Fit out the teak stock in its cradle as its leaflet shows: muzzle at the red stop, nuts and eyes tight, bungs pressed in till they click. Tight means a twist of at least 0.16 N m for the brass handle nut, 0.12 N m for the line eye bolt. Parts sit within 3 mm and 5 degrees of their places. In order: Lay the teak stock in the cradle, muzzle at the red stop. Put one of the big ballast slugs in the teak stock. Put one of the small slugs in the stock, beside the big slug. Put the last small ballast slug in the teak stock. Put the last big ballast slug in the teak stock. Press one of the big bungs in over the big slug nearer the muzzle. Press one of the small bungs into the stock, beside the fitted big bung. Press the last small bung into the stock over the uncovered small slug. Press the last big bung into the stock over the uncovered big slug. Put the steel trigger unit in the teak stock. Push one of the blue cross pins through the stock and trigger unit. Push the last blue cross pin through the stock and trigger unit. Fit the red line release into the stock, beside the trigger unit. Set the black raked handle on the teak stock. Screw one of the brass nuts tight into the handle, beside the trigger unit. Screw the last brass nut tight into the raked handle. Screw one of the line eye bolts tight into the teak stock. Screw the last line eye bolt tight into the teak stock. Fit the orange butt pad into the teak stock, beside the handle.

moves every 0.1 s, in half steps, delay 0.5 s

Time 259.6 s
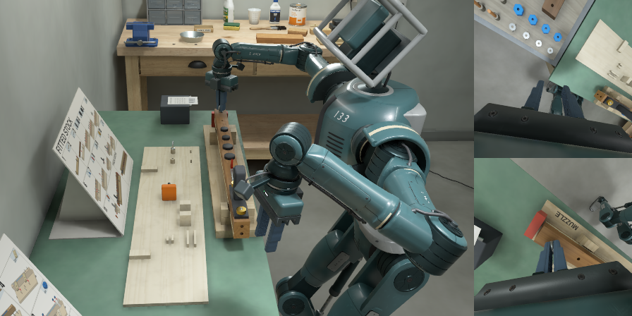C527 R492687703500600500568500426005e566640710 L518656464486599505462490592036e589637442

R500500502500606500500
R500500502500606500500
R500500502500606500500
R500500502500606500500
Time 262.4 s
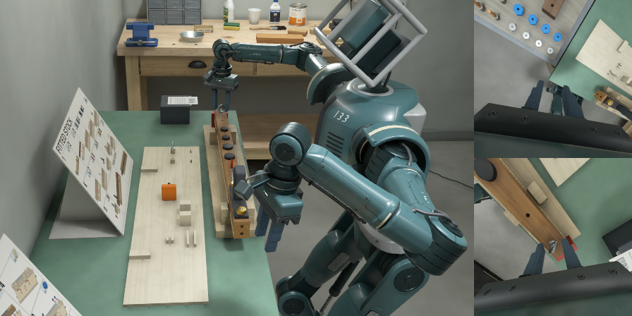C527 R492687703500600500403500525034e566639710 L518656464486599505462490592036e589637442

R500500500500392500500
R500500500502392500500
R500500500502392500500
R500500500500392500500
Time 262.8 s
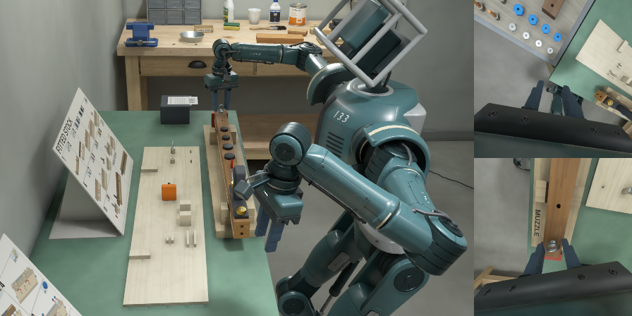C527 R492687703500600500422500438034e566639710 L518656464486599505462490592036e589637442

R500500500500394500500
R500500500500394500500
R500500500500392500500
R500500500500392500500
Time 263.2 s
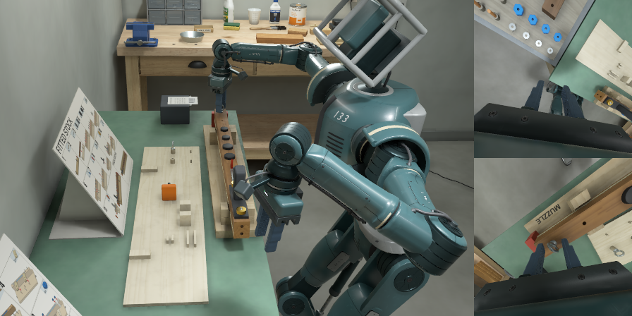C527 R492687703500600501492501400034e566639710 L518656464486599505462490592036e589637442

R500500500500392500500
R500500500500392500500
R500500500500392500500
R500500500500392500500
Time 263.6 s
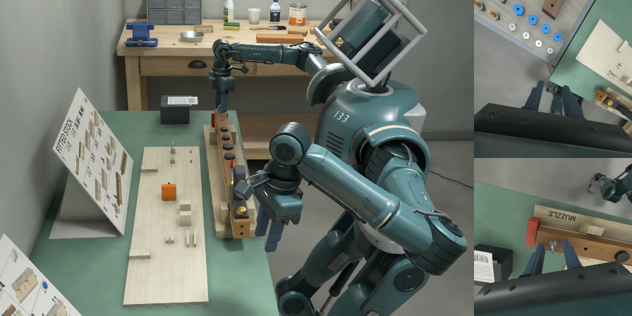C527 R492687703500600501567500426034e566639710 L518656464486599505462490592036e589637442

R500500500500394500500
R500500500500394500500
R500500500500392500500
R500500500502392500500
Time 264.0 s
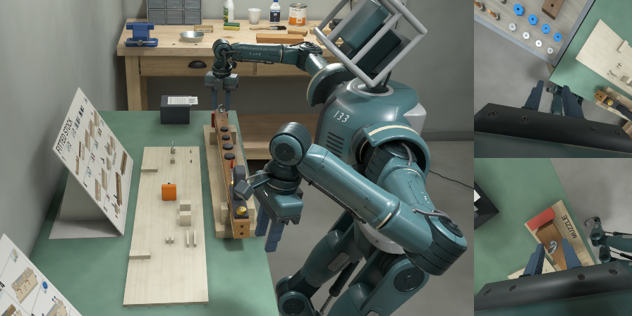C527 R492687703500600500600500499034e566639710 L518656464486599505462490592036e589637442

R500500500502392500500
R500500500500400500495
R500500500500442500500
R500500500500486500495
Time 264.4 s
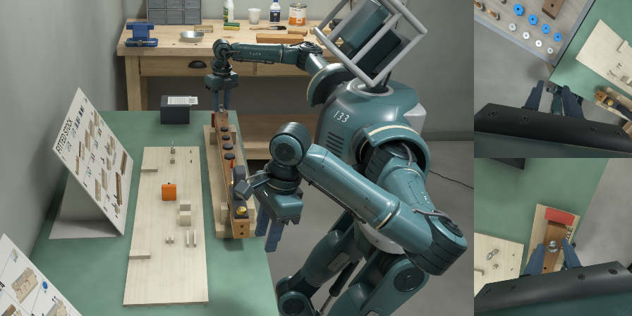C527 R492687703500600500570500572034e567639710 L518656464486599505462490592036e589637442

R500500500500506500500
R500502500500512500495
R500502500500520500500
R500500500500532498495
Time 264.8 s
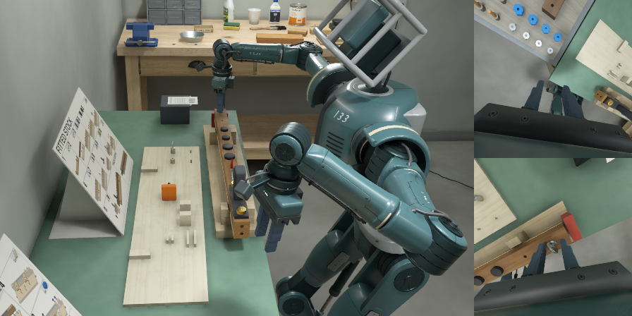C527 R492687703499600500511500599029e567639710 L518656464486599505462490592036e589637442

R500500500500562500500
R500500500500590500495
R500500500500602500500
R500500500500606500497
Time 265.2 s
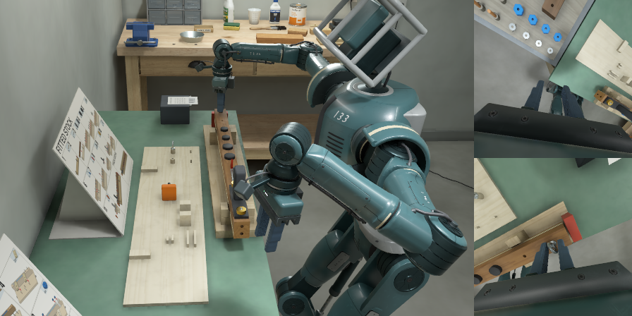C527 R492687703499600500519500598019e567639710 L518656464486599505462490592036e589637442

R500500500500606500500
R500500500500606500497
R500500500500606502500
R500500500500606502500
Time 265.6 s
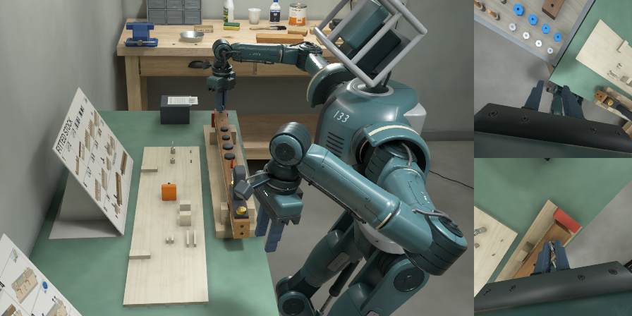C527 R492687703500600501572500570010e566639710 L518656464486599505462490592036e589637442

R500500500498606500504
R500500500498604500500
R500500500500604500500
R500500500500606502500
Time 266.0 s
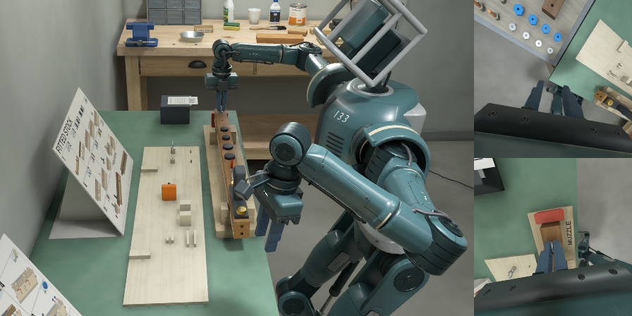C527 R492687703500600501600500497005e566639710 L518656464486599505462490592036e589637442

R498500500500606502500
R498500500500606500500
R498500500500606500500
R500500502500606500500
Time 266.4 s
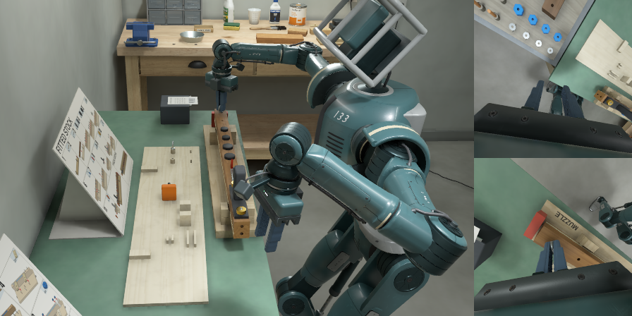C527 R492687703500600500568500426005e566639710 L518656464486599505462490592036e589637442

R500500502500606500500
R500500502500606500500
R498500502500604500500
R498500502500604500500
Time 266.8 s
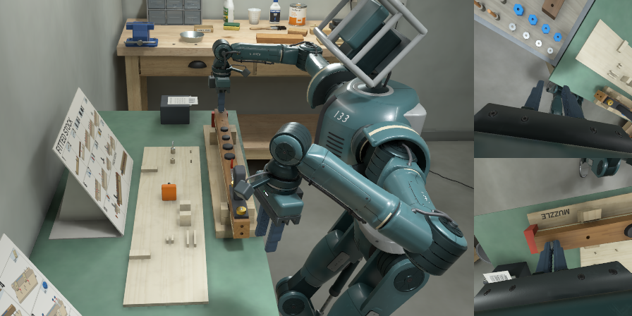C527 R492687703500600500494500400005e566639710 L518656464486599505462490592036e589637442

R500500502500606500500
R500500502500606500500
R500500502500606500500
R500500502500606500500
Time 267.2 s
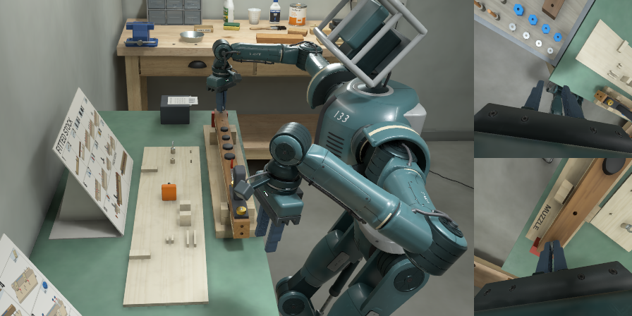C527 R492687703500600500424500435005e566639710 L518656464486599505462490592036e589637442

R500500502500606500500
R500500502500606500500
R500500502500606500500
R500500502500598500500
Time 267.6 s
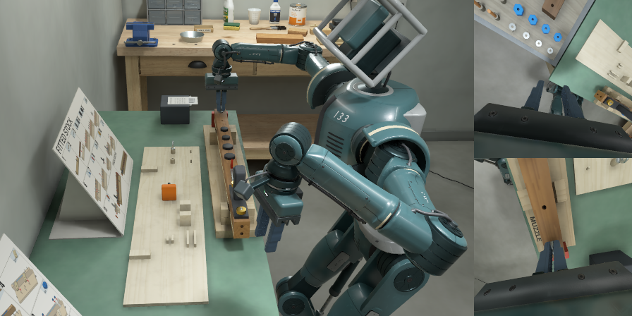C527 R492687703500600500400500509005e566639710 L518656464486599505462490592036e589637442

R500500502500560500500
R500500502500522500500
hold
hold
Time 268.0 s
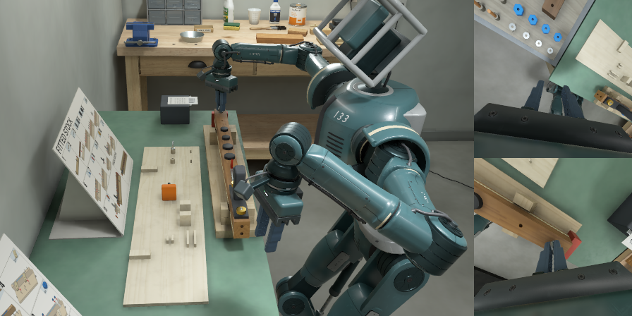C527 R492687703500600500437500578005e566639710 L518656464486599505462490592036e589637442

R500500502500492500529
R500500502500478500500
R500500500500444500500
R500500498500410500500
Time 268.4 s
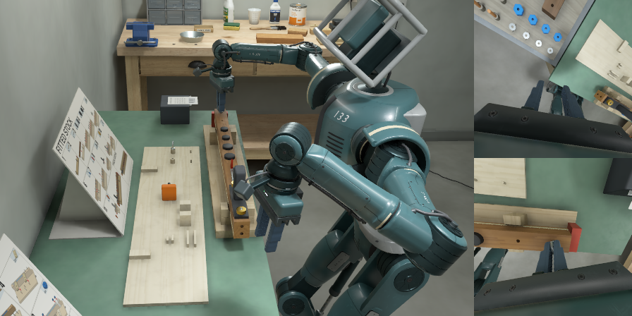C527 R492687703500600500461500592005e566639710 L518656464486599505462490592036e589637442

R500500498500396500500
R500500500500394500500
R502500500500394500500
R502500500500394500500
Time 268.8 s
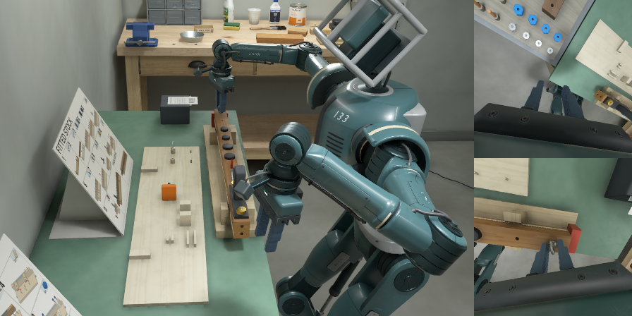C527 R492687703500600500443500582027e566639710 L518656464486599505462490592036e589637442

R500500500500394500500
R498500500500394502500
R500500500500396502500
R500500500502396500500
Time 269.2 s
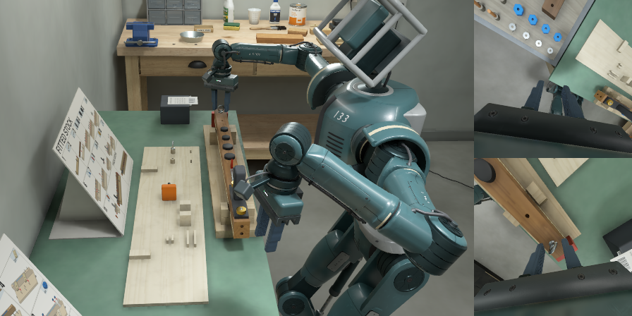C527 R492687703500600500401500516034e566639710 L518656464486599505462490592036e589637442

R500500500502394500500
R500500500500394500500
R500500500500394500500
R500500500500402500495
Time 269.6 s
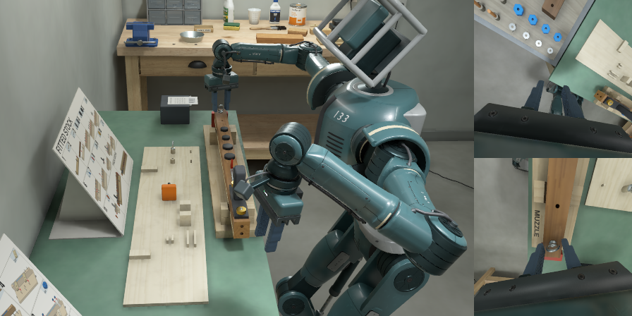C527 R492687703500600500420500440034e567638710 L518656464486599505462490592036e589637442

R500500500500442500500
R500500500500486500495
R500500500500506500495
R500500500500512500500
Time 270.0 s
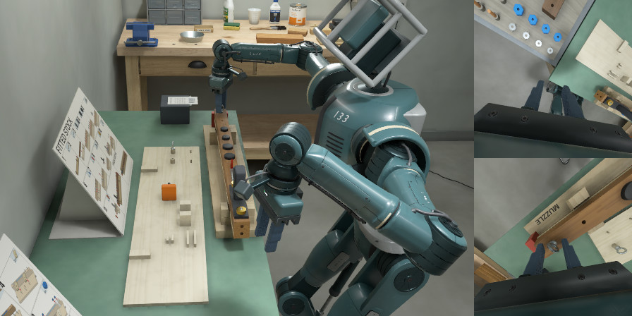C527 R492687703500600500487500401034e567638710 L518656464486599505462490592036e589637442

R500500500500520500495
R500500500500532500500
R500500500500562500495
R500500500500590500500
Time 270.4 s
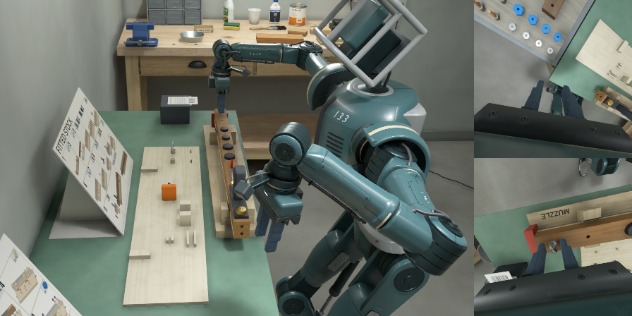C527 R492687703500600500510500401024e567638710 L518656464486599505462490592036e589637442

R500500502500602500495
R500500500500604500500
R500500500500604500497
R500500500500600500500
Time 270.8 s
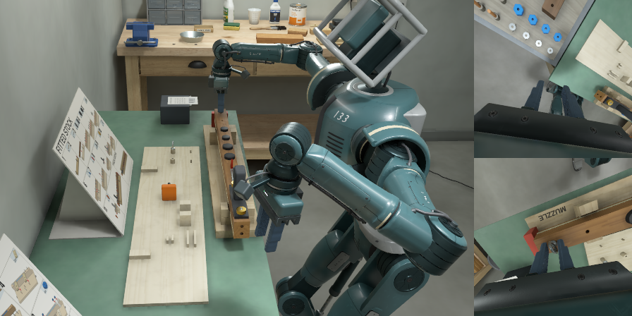C527 R492687703500600500482500402015e567638710 L518656464486599505462490592036e589637442

R500500500500586500497
R500500500500568500500
R500500500500554500500
R500500500500542500504
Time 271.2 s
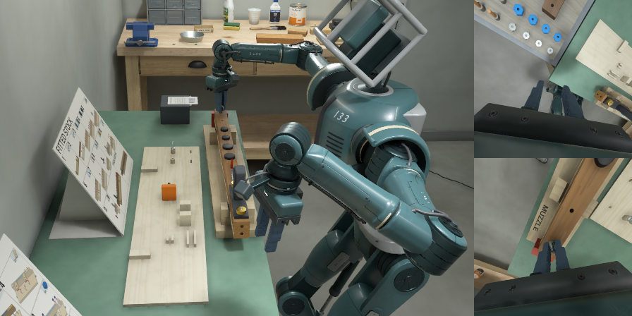C527 R492687703500600501418500443006e567638710 L518656464486599505462490592036e589637442

R500500500500526500500
R500500500500512500504
R500500500500504500504
hold
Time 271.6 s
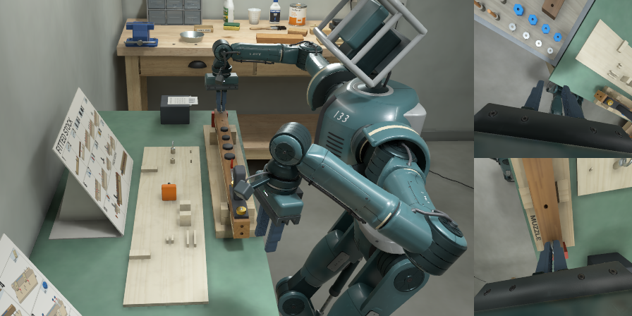C527 R492687703500600501400500493005e566639710 L518656464486599505462490592036e589637442

hold
hold
hold
R500498500
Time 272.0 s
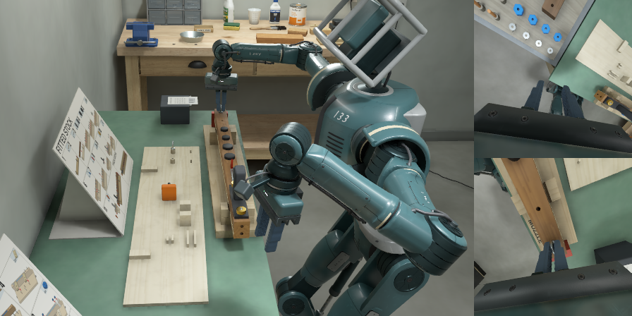C527 R492687703500600501400500503007e566639710 L518656464486599505462490592036e589637442

hold
R500498500500502500514
R500498500500502500513
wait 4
R500476500
R498456500500498500506
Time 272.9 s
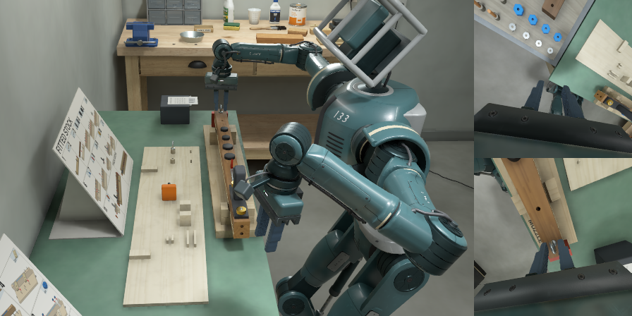C527 R492687703500600501400500504020e566639710 L518656464486599505462490592036e589637442

R491460493500480500500
R484476484500460500500
R478490480500446500500
R474498477500440500500e463530490
R472504475500436500500e465526488
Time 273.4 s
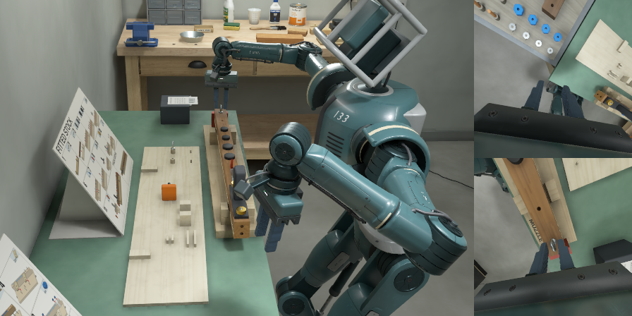C527 R492682703500600501400500504020e565640710 L518656464486599505462490592036e589637442

R472506475500436500500
R472508475500436500500e465516486
R472510475500436500500e469512487
R472510475500436500500e475504489
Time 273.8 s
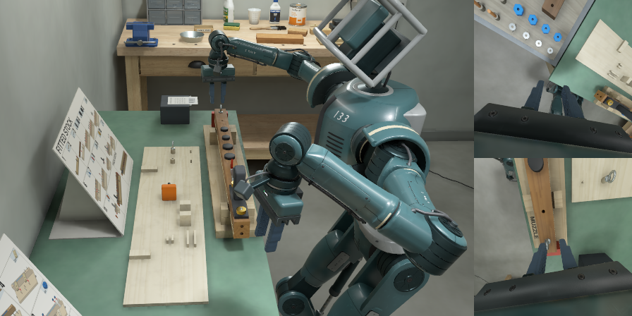C527 R488679700500600500404500472026e560646709 L518656464486599505462490592036e589637442

R474512475500436500500e475502489
R474510475500436500500
R472512475500436502500
R472514475500436502500
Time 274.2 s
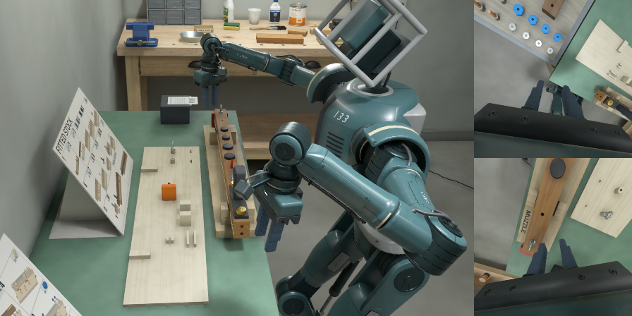C527 R482680694500600500428500430026e552651706 L518656464486599505462490592036e589637442

R472514477500436500500e473498487
R474514475500434500500e473496487
R474514475500436500500e475504485
R474516475500436500500
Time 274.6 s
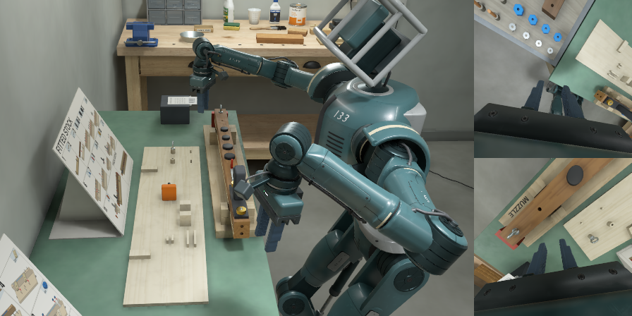C527 R476683688500600500476500403026e545653702 L518656464486599505462490592036e589637442

R472514477500436502500
R472514477500436500500
R472516475500436500500
R472518475500436500500
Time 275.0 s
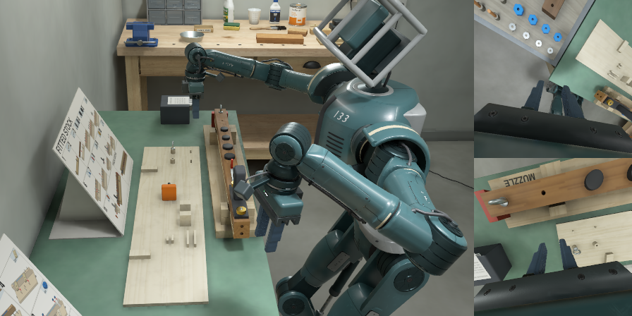C527 R470686683501600500524500403026e539654699 L518656464486599505462490592036e589637442

R474518475500436500500
R474518475500436502500
R474518475500436502500
R472520475500436500500
